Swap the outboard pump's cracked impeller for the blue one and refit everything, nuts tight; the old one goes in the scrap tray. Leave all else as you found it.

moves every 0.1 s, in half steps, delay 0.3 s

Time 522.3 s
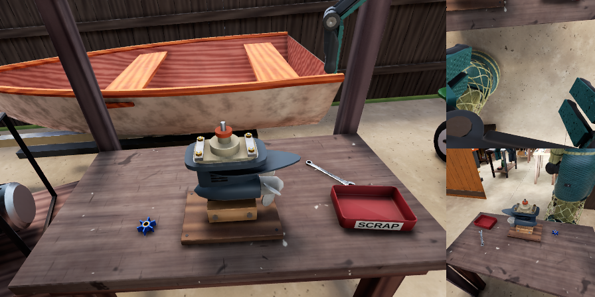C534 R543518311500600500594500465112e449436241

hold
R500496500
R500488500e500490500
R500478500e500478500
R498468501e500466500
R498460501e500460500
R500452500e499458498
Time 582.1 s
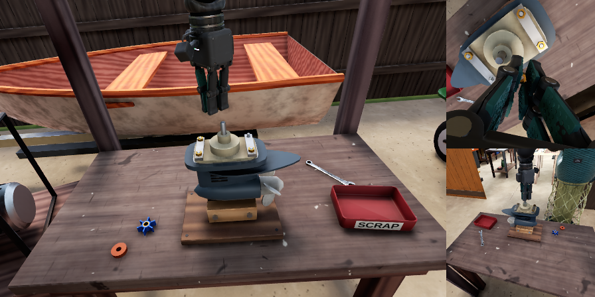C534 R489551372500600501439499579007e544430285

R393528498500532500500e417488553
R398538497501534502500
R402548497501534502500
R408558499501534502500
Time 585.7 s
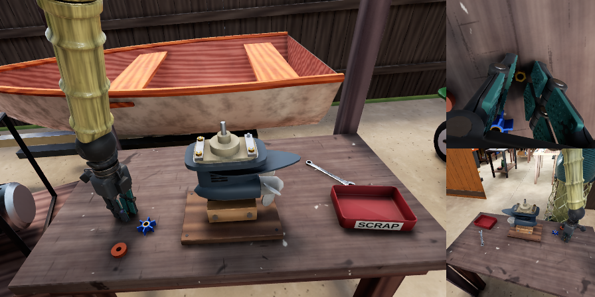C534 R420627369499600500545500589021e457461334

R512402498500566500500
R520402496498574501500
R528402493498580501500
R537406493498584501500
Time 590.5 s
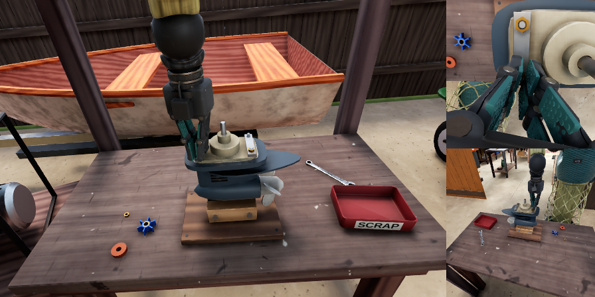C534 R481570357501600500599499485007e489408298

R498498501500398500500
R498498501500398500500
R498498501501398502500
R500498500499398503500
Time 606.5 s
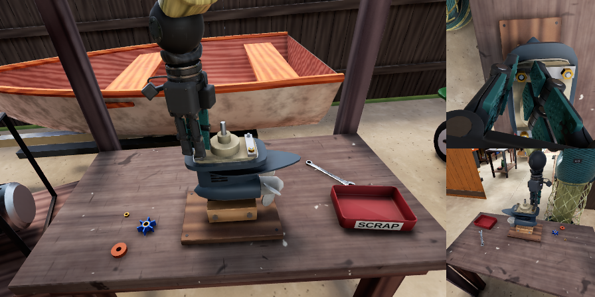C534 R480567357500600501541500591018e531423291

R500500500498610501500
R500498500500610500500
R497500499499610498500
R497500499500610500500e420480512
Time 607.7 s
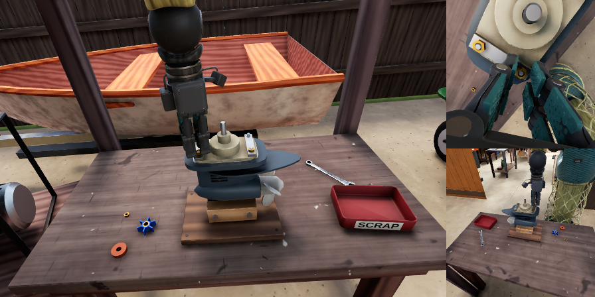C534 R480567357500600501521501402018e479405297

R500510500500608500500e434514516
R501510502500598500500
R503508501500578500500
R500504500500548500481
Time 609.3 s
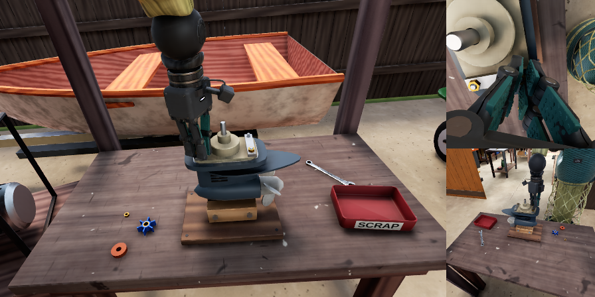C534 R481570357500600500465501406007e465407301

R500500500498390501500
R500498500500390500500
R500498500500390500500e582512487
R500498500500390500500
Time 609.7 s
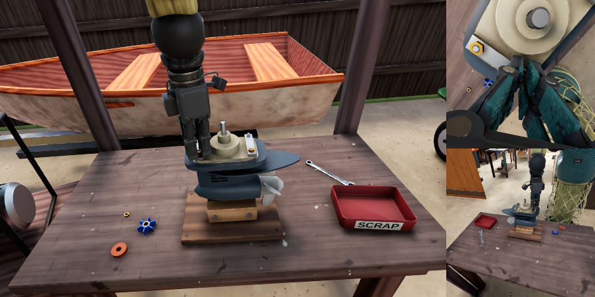C534 R481570357500600500546500411007e480407299

R500498500501390502500
R500498500498392501500
R500498500500390500500
R500498500500390500500e592536485
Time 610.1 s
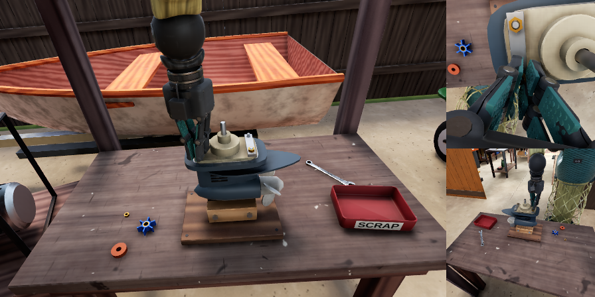C534 R481570357500600501597500475007e497409297

R500498500498390501500
R500498500499390503500
R500498500501390502500
R500498500500390500500e570546486
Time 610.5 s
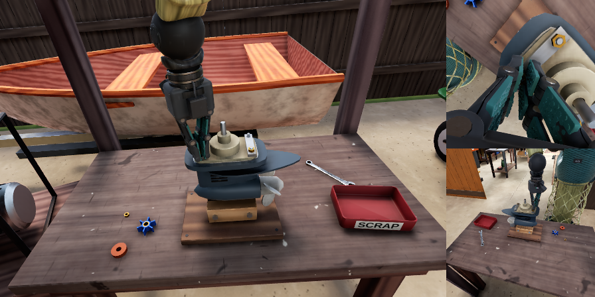C534 R481570357501600500584499554007e515415295

R500498500500390500500
R500498500501390502500
R500498500500392500500e555546488
R500498500500392500500
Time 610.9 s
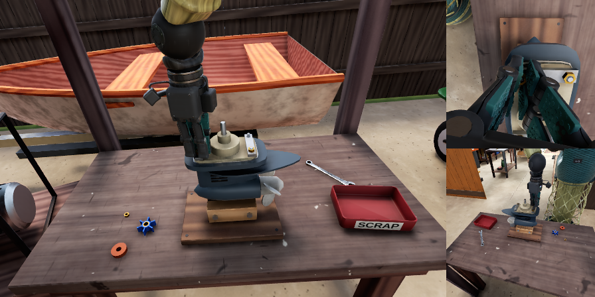C534 R481570357500600500515500599007e532425292

R500498500500392500500
R500498500500414500500e531530494
R500498500500456500500
hold
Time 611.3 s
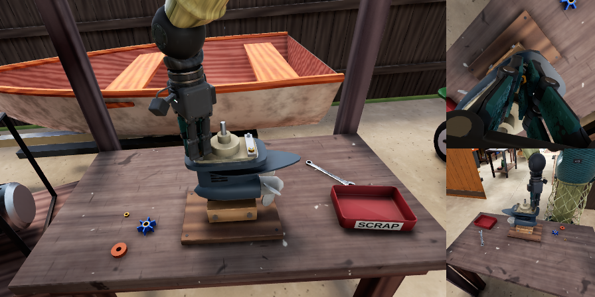C534 R481569357500600500438500578007e544434290

hold
R500498500500502500511
hold
hold
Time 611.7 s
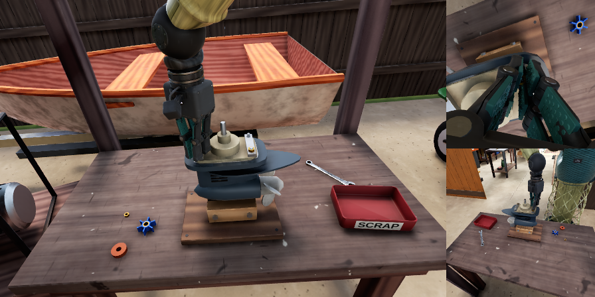C534 R481569357500600501417500556007e548439289

hold
R499500498500506500500
R497494499500544500500
R496488497500586500500e469464501
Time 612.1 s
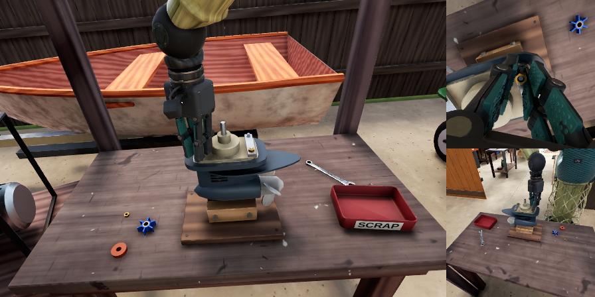C534 R481569357500600501418499557018e548439289

R494486497497608499500e461456504
R496488497498612501500e455452505
R497494499500610500500e447450507
R497498499500612500500
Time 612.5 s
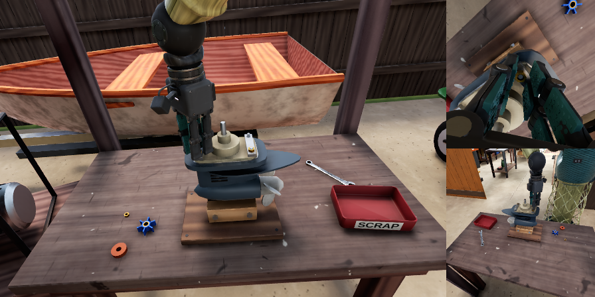C534 R481568357500600501448499586018e545435289

R497498499499610498500e438456512
R497498499499610498500
R500500500500610500500
R500500500500610500500
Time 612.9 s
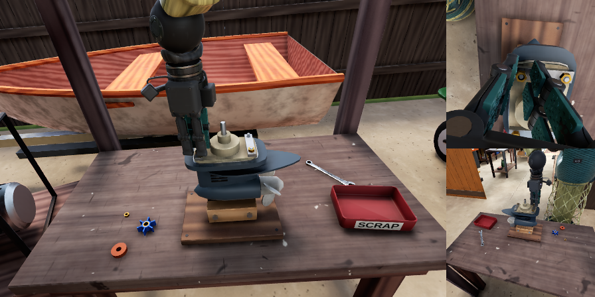C534 R481567357499600500529500596018e533424290

R500498500500610500500e422462511
R500498500500610500500
R500498500500610500500
R497500499500610500500e418474513
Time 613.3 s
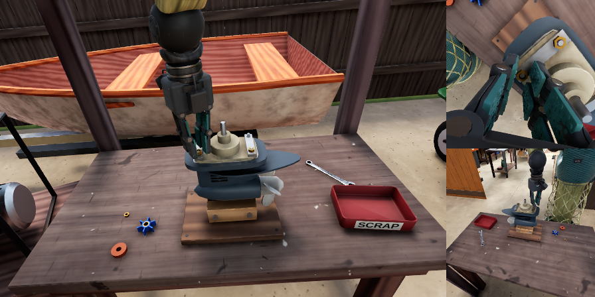C534 R480567357500600500591500542018e517415292

R497500499500610500500
R500500500500610500500
R500500500500610500500
R500500500500610500500
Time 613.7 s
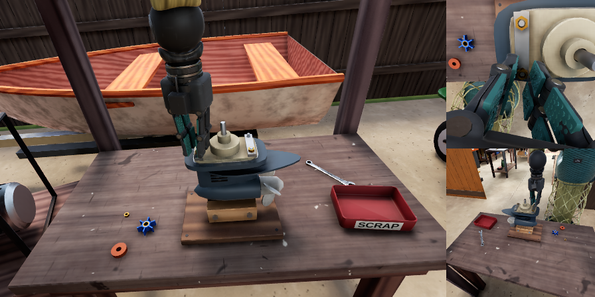C534 R480567357500600501592501461018e500408295

R500498500500610500500e430496509
R500498500498610501500
R500502500498610501500
R500506500500610500500
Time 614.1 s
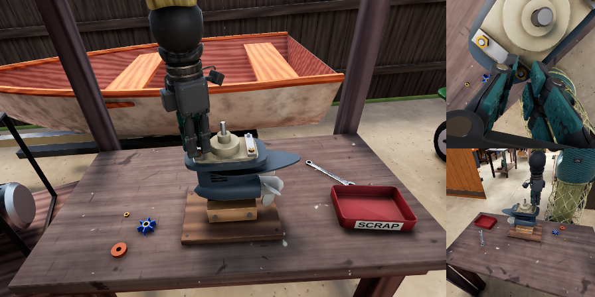C534 R481567357500600501533501406018e482405297

R500510500500608500500
R501510502500608500500e432516517
R501510502500590500500e443516513
R500508500500568500482e455514509
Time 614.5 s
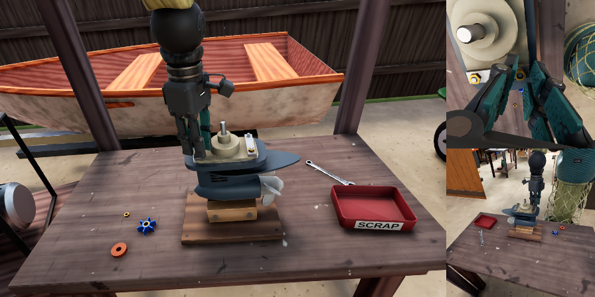C534 R481567357499600500452500412018e467405299

R499504498500538500500e473508506
hold
hold
R500500500499496498500
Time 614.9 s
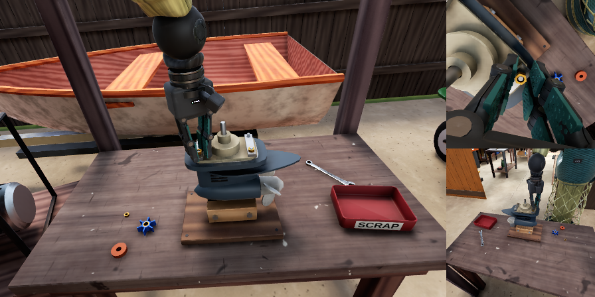C534 R481569357499600500410500456012e454409302

R500500500499478498500
R500500500500452500500
R500500500500422500500
R500498500500400500500e575488490
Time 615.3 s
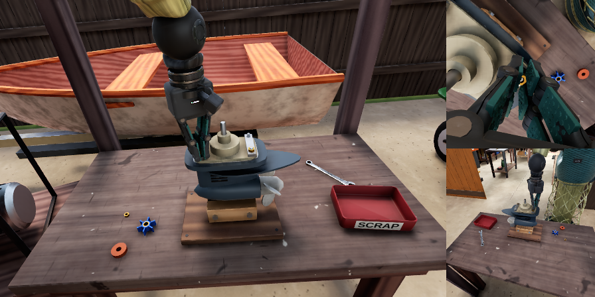C534 R481570357500600500411500455007e452409302

R500498500500392500500
R500498500498390501500
R500498500498390501500
R500498500501390502500
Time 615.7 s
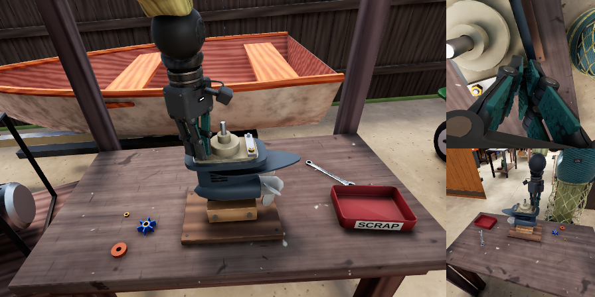C534 R481569357501600500453501412007e463407301

R500498500501388502500e584504487
R500498500500388500500
R500498500500392500500
R500498500498392501500e586516486
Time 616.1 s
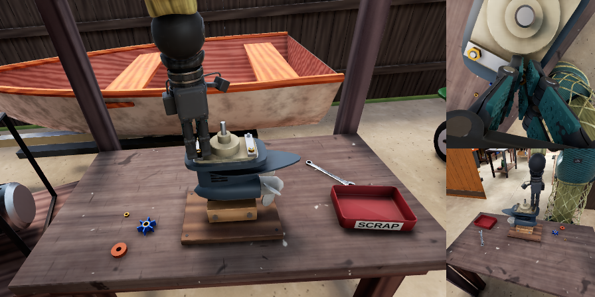C534 R481569357500600500534500406007e478406299

R500498500498390501500
R500498500501390502500
R500498500501392502500e590528484
R500498500500390500500
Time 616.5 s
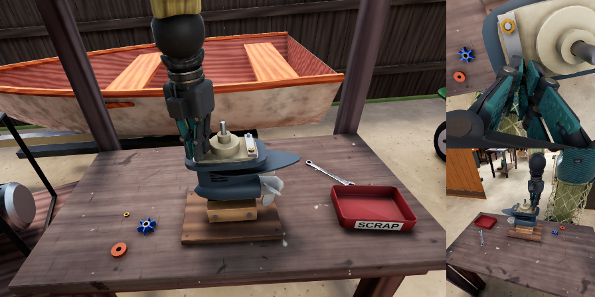C534 R481569357500600500593500463007e495409297

R500498500500390500500
R500498500500390500500e588542485
R500498500500390500500
R500498500498388501500
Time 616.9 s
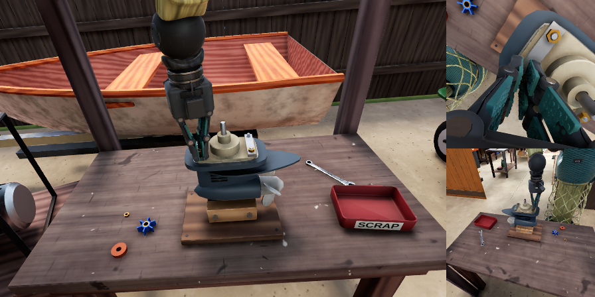C534 R481569357500600500590500543007e513414295

R500498500498390501500
R500498500500390500500e566548486
R499498498501390502500
R500498500499390503500
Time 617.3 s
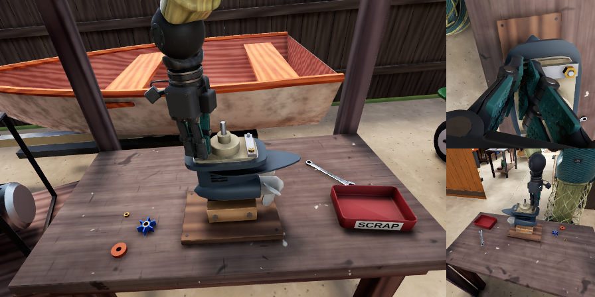C534 R481569357500600500528500596007e530423292

R499498498500392500500e543542490
R499498498500398500500
R500498500500430500500
R500498500500472500500
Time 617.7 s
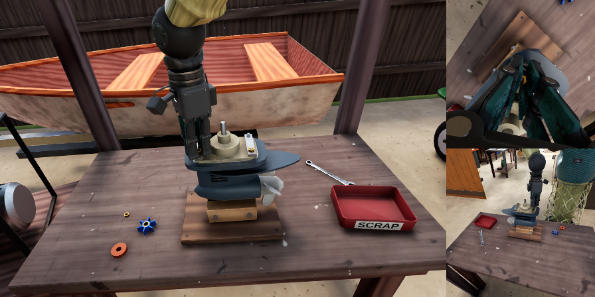C534 R481569357500600500448500585007e542433290

hold
hold
R500498500500500500511
hold
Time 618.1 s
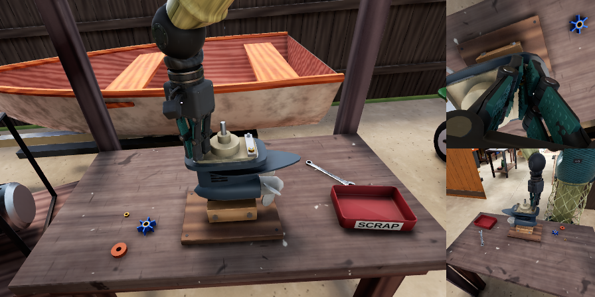C534 R481569357500600501418500557007e548439289

hold
hold
R499498498500520500500
R498490497500562500500e482478501
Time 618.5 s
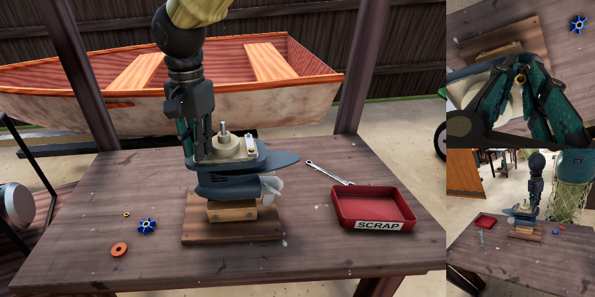C534 R481569357500600501417499556018e548439289

R496486497498596501500e470462500
R495486498500610500500e458454503
R495490498499612498500e453452506
R497494499499610498500
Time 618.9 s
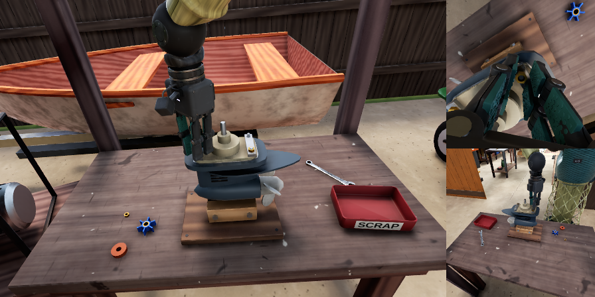C534 R481568357499600501438499579018e546436289

R500498500500610500500
R500498500500610500500e439456509
R499498498500612500500
R497498499500610500500
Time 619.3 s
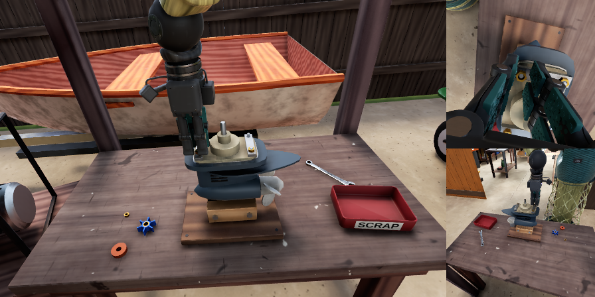C534 R481566357500600500517500599018e536426290

R498498501500610500500e424460512
R498500501500612500500
R500500500500610500500
R499500498500610500500
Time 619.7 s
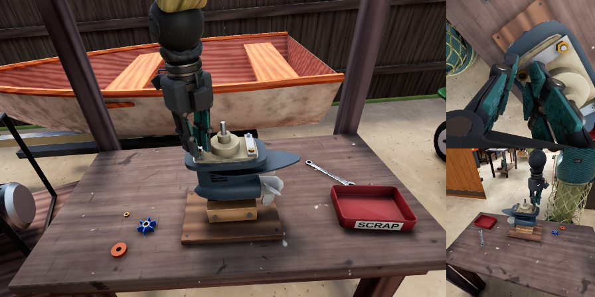C534 R480566357500600501584500554018e521416291

R499498498500610500500e422476511
R500498500498610501500
R500500500498608501500
R500500500500610500500
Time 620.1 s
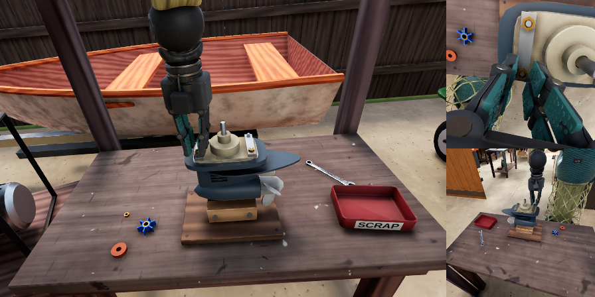C534 R480566357500600501596500473018e503409294

R498498501499610498500
R497498499499610498500e425494510
R500502500500610500500
R503504501500610500500
